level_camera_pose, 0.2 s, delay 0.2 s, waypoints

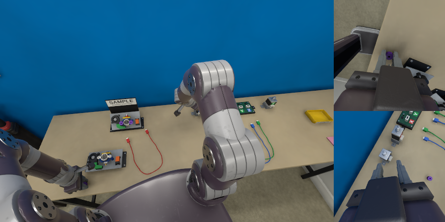R 170 616 515, 47 78 42, 70 -4 -71, 41. L -393 759 143, 1 100 -1, -35 1 94, 21. Base. Camera 774, 0 79 61, 100 0 0
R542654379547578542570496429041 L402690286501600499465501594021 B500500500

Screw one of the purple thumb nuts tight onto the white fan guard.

R542654379546578543570498428041 L404678291501600500439501579000
